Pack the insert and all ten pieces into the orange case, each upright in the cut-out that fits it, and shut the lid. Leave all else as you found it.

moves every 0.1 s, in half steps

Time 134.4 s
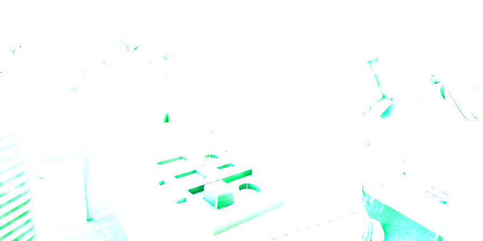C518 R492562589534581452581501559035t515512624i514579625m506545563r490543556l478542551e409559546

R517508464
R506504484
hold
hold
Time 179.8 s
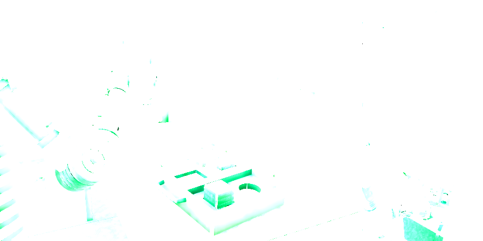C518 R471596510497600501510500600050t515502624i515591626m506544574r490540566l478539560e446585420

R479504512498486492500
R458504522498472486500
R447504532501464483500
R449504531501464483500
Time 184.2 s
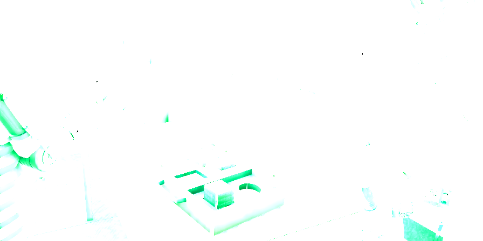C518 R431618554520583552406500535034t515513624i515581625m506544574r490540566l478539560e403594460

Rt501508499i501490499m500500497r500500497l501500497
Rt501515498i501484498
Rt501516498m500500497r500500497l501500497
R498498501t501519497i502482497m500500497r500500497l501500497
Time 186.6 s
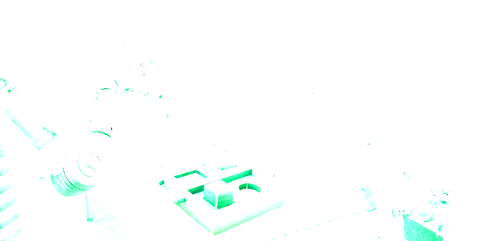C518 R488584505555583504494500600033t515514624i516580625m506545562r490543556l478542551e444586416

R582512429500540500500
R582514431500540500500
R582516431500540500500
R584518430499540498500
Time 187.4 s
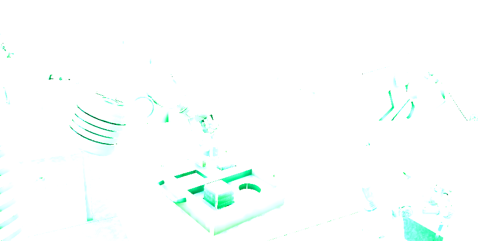C518 R524591473548583472551500586033t515514624i516579625m506545562r490543556l478542551e464548389

R584520430500540500500
R584520430500540500500
R576518437500536500500
R567516443498530499500
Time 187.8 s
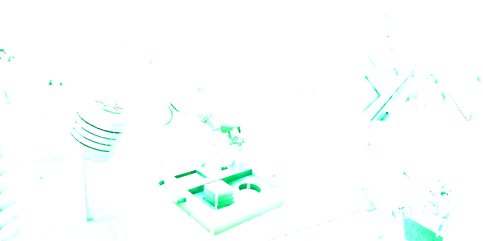C518 R541595459538584461571500570033t515514624i516579625m506545562r490543556l478542551e463551391

R552514456498522499500
R535510469499514498500
R516504485
R507502494
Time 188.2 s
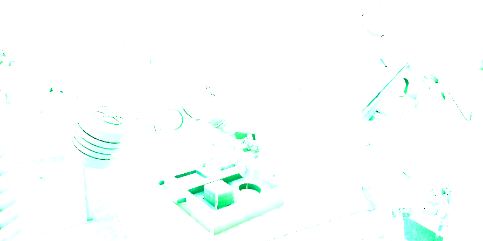C518 R548597453535584458577500563033t515514624i516579625m506545562r490543556l478542551e463556394

R500500500500500500500
hold
hold
hold
R498520501505500505500
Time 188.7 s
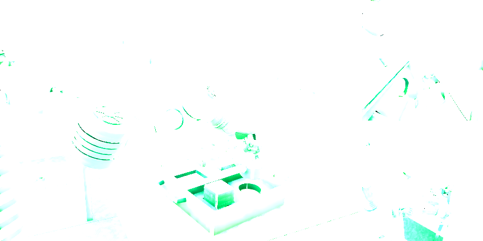C518 R548597453535584458577500563033t515514624i516579625m506545562r490543556l478542551e463556394

R499540498511500509500
R501548498513500511500
R500538500510500507500
R498528501t502518497i501482497
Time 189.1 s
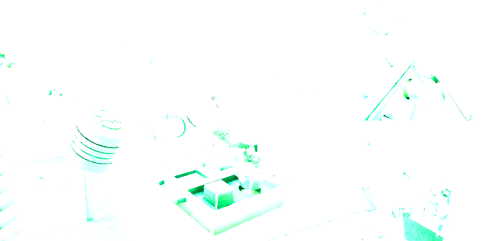C518 R548605452529589464578500563033t515514624i516579625m506545562r490543556l478542551e461559394

R498522501502500501500
R499514498
R503506495499500498500
R499506498489500491500
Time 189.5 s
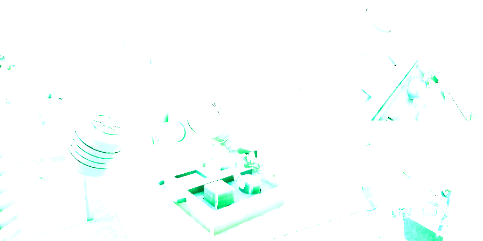C518 R548608452529589465578500563033t516514624i515579625m506545562r490543556l478542551e460561394

R493512506481500483500
R491520511484500486500
R494522508492500494500
R497516503498500499500
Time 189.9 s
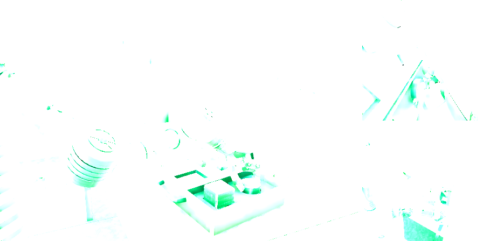C518 R548611453536583457578500563033t516514624i515579625m506545562r490543556l478542551e456570400

hold
hold
hold
R498502499t501509499i501491499
R498500499t501500500i501500500
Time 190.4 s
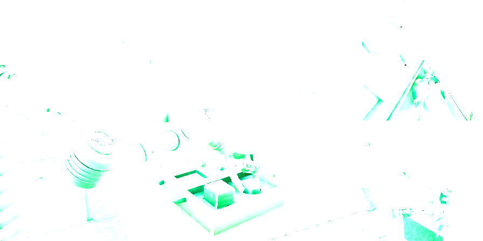C518 R548612453536583456578500563033t515514624i515580625m506545562r490543556l478542551e456570401

R498498499t500498500i500502500
R498494501t500496500i500504500
R495476505500498500500t499490500i499509500m500499503r500499502l500499501
R487458512500494500500m500499507r500496504l501498505
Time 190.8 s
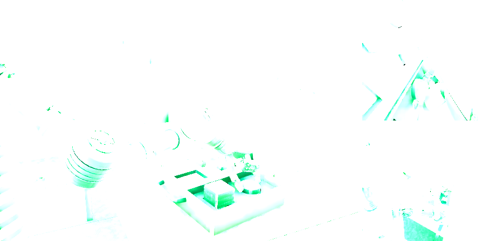C518 R547610453536583457577500563040t515509624i515585625m506545563r490543556l478542551e457569399

R461452532499482498500t500495500i500505500m500499509r500499505l500499503
R434460554499472498500i500501500m500499507r500499503l501499505
R418472569498464501500m500500505r500501504l501499504
R413484575498460501500
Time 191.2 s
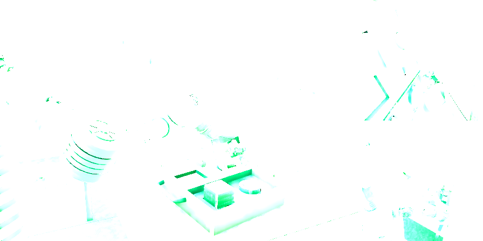C518 R537601462544582463565500576047t515504624i515590625m506543572r490541561l478540557e459563393

R410494578498458501500r500501503l501499502
R411500575500460500500r500500502l500500502
R412502577500460500500l500500501
R412502577499458498500r500499501
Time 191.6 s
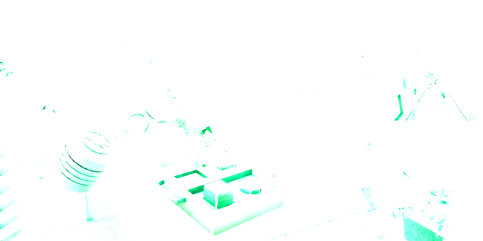C518 R519601478553582476541500591047t515504624i515590625m506544574r490541565l479539560e454570394

R412502577499458498500r500499501
R410502578500458500500
R413502575500458500500
R413502575502458499500
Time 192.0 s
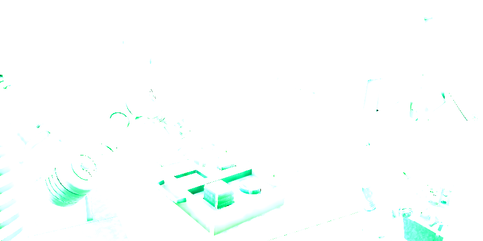C518 R504601492558581490517500599047t515504624i515590625m506544574r490540565l479539560e444584404

R411502575501458498500
R412502577499460498500
R414500577499460498500
R415502574500458500500
